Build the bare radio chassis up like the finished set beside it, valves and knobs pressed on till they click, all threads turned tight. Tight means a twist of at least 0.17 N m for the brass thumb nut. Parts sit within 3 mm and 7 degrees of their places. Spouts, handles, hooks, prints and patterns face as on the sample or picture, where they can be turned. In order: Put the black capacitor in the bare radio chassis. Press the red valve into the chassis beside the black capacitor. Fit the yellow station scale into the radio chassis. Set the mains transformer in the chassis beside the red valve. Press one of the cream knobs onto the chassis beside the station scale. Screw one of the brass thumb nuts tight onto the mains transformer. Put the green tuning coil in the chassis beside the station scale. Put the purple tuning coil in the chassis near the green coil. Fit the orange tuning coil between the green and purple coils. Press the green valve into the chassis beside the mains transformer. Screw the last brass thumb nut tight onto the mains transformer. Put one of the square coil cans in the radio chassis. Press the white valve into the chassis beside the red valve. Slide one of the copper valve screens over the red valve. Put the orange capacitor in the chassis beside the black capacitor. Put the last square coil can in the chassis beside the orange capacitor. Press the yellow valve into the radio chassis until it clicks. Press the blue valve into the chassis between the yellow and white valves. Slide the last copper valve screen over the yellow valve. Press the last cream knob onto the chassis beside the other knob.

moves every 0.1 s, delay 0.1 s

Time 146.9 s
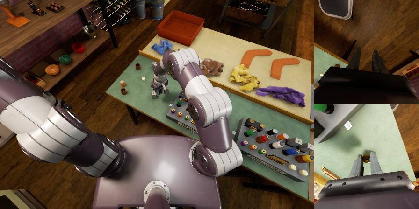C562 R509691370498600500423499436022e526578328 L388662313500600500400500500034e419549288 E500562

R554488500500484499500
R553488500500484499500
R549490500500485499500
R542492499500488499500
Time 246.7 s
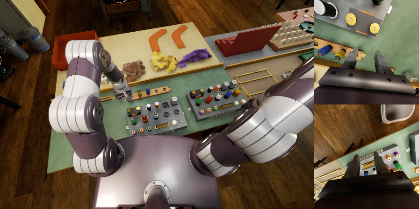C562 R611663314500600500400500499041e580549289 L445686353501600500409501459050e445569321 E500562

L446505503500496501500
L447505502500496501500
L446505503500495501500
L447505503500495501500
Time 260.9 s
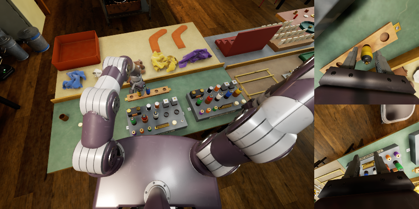C562 R611663314500600500400500499041e580549289 L468705381500600500413500550050e461596336 E500562

L500499499500500500460
L500500499500500500460
L499500499500500500465
hold
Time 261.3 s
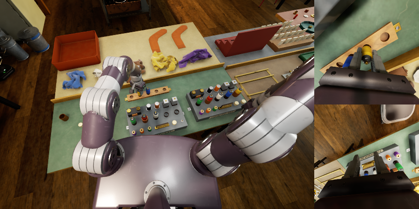C562 R611663314500600500400500499041e580549289 L468705381500600500413500550029e461596336 E500562

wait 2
L499489499
L501477499500499500500
L507469495500497500500
L515468490500495500500
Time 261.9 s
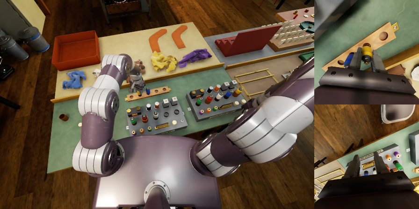C562 R611663314500600500400500499041e580549288 L469698380500600500412500548029e462588333 E500562

L525471483500491500500
L535475477500488499500
L540476475500486499500
L542477473499485500500
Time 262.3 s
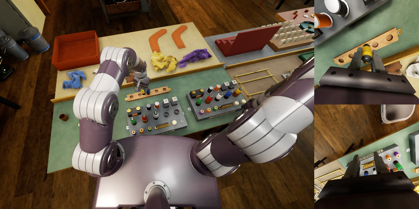C562 R611663314500600500400500499041e580549289 L481687373500600501406500535029e470577327 E500562

L543477472499485500500
L543477472499485499500
L543479472499485499500
L544482472500485499500
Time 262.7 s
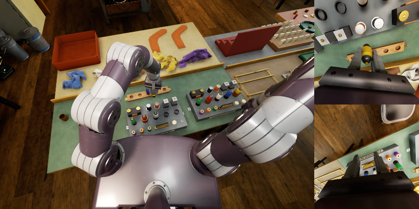C562 R611663314500600500400500499041e579549289 L499677361500600501401499513029e480568318 E500562

L544489472500485499500
L542496473499485499500
L537505476499487499500
L532512479500489499500
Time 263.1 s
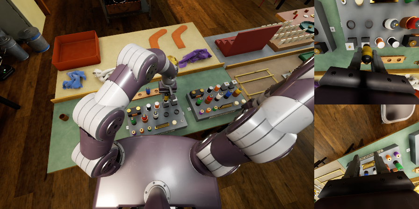C562 R611663314500600500400500499041e579549289 L518673349499600500400500490029e490567311 E500562

L528518481500490499500
L525522483500491499500
L520518487500493499500
L514513490500495500500
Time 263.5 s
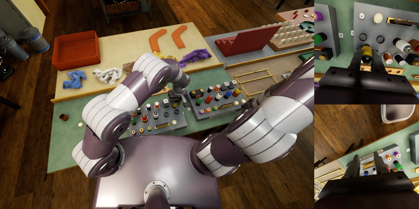C562 R611663314500600500400500499041e579549289 L530682342500600500403500476029e498574309 E500562

L507506494
hold
hold
hold
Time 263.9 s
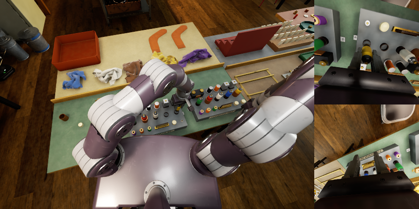C562 R611663314500600500400500499041e579549289 L533684340499600500404499473029e499575309 E500562

L499506499
L499513499500500499500
L499513499
L498510499
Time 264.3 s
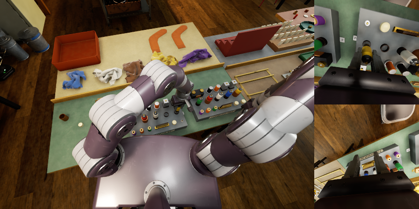C562 R611663314500600500400500499041e579549289 L532688340500600500404500473029e500579310 E500562

L498508499
L499508498
L499509499501500500500
L499510499
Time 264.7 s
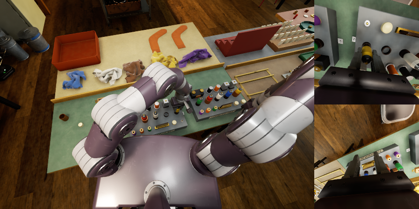C562 R611663314500600500400500499041e579549289 L533692340500600500404500473029e501581310 E500562

L499512499
L498516499
hold
L498516499
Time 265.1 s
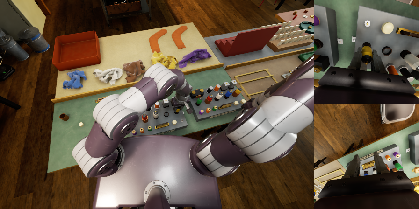C562 R611663315500600500400500499041e580549290 L533693341500600501404500473029e502582312 E500562

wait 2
L498511499
L498507499
L499503499
L499499499
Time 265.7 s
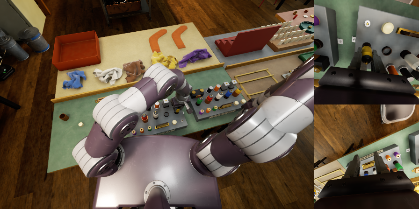C562 R611663314500600500400500499041e580549289 L533692340500600500404500473029e501581311 E500562

L499498499
hold
hold
L499498499500500500512
hold
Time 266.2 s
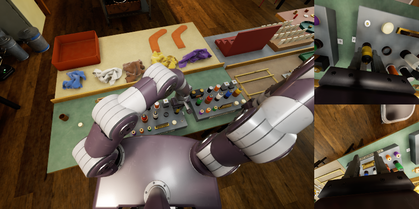C562 R611663314500600500400500499041e579549289 L532692340500600500404500473029e501581310 E500562

hold
hold
hold
hold
L499489499
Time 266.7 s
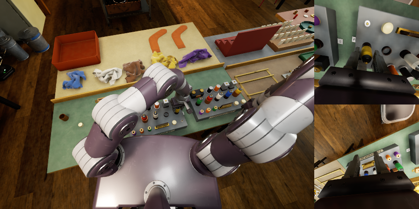C562 R611663314500600500400500499041e579549289 L532692340500600500404500473041e501581310 E500562

L499477500
L497469501
L495468503500500500509
L489476508
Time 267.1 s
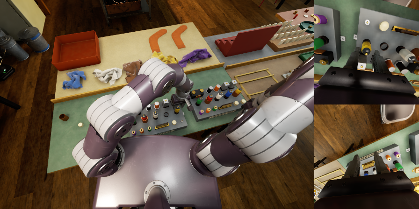C562 R611663314500600500400500499041e579549289 L532680341500600501404501473047e498572308 E500562

L481488515
L472499523
L465506530
L461509534
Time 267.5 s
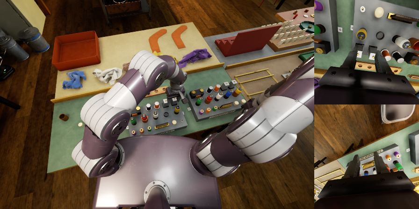C562 R611663314500600500400500499041e579549289 L521679351500600500404500473050e491571314 E500562

L459510535
L458510535
L459509535
L459509536
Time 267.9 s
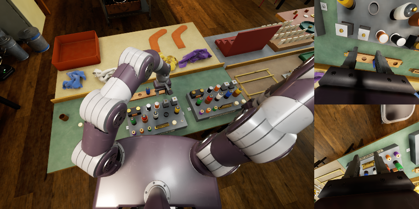C562 R611663314500600500400500499041e579549289 L503683367501600500404501473050e481577323 E500562

L459510535
L462509532
L467508527
L475505521
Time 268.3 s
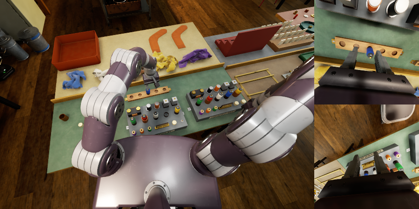C562 R611663314500600500400500499041e580549288 L487687381501600500404501473050e472585331 E500562

L483503513
L492501506
L498501501500501501500
hold
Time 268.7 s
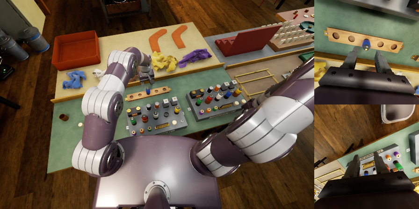C562 R611663314500600500400500499041e580549289 L483688385500600500404500474050e470588333 E500562

L499499499
L499500500
L499509500
L499520499501500500500
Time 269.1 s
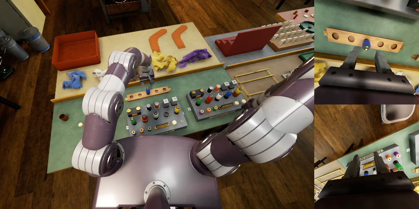C562 R611663314500600500400500499041e580549289 L483690385500600500403499474050e470589334 E500562

L499528499
L500530499
L500525499
L499517498
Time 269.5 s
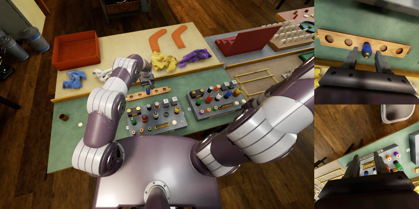C562 R611663314500600500400500499041e580549288 L483702385499600500403499474050e470599335 E500562

L499508499
L499502499
hold
L499499499500500499460
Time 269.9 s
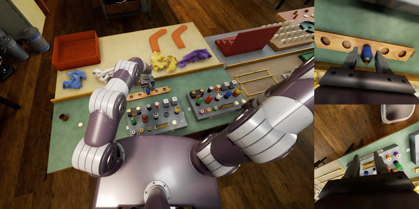C562 R611663314500600500400500499041e580549289 L483705385499600501403500474050e470601336 E500562

L499499499500500499460
L499499499500500500460
hold
hold
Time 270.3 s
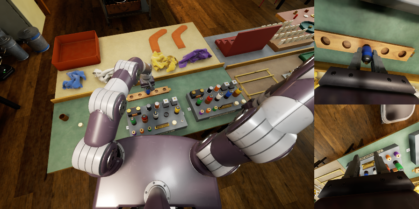C562 R611663314500600500400500499041e580549289 L483705385500600500403500474029e470601336 E500562

hold
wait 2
L499489499
L500478498
L503470493
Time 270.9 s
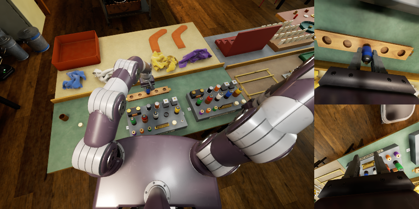C562 R611663314500600500400500499041e580549288 L483700385500600501403500474029e470596335 E500562

L507467487
L514468477
L519471468
L523473464
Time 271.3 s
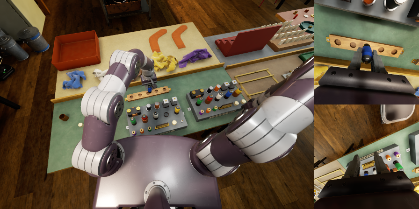C562 R611663314500600500400500499041e580549289 L489687376500600501403500474029e473581329 E500562

L524473462
L524474461
L524476460
L526482459
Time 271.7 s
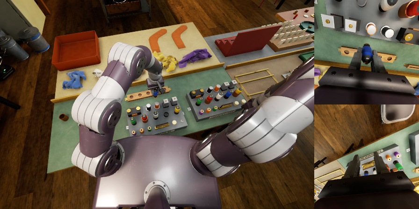C562 R611663314500600500400500499041e580549289 L500676359500600501403500474029e479568317 E500562

L526489458
L523499462
L519508468499499499500
L516516473
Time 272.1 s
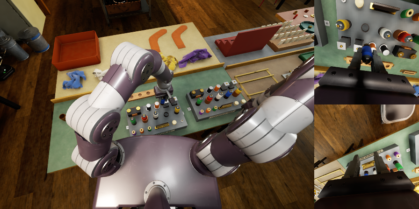C562 R611663314500600500400500499041e579549289 L510675344500600501404500473029e485564309 E500562

L513521477
L510520483500500500500
L506513488
L502506493
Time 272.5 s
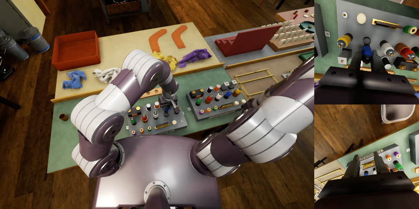C562 R611663314500600500400500499041e579549289 L515684336499600500404500473029e491568308 E500562

L500501497
hold
hold
L499506499
L499513498
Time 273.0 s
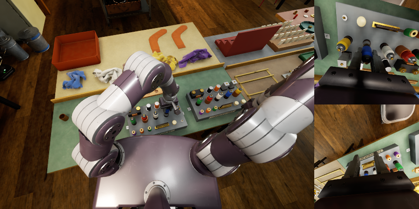C562 R611663314500600500400500499041e579549289 L515684336500600500404500473029e491569308 E500562

L499512498
L499509499
L499508499
L499509499
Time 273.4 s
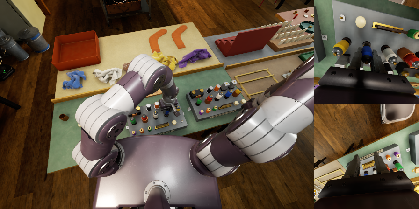C562 R611663314500600500400500499041e579549289 L515690335500600500404500473029e493573310 E500562

L499509499
L499510499
L499512499
L499515499
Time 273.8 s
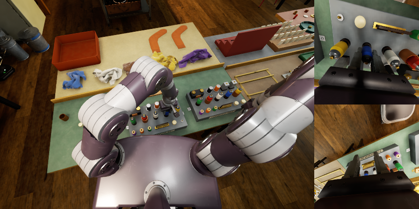C562 R611663315500600500400500499041e580549290 L515693336500600501404500473029e494575311 E500562

L499515498
hold
hold
hold
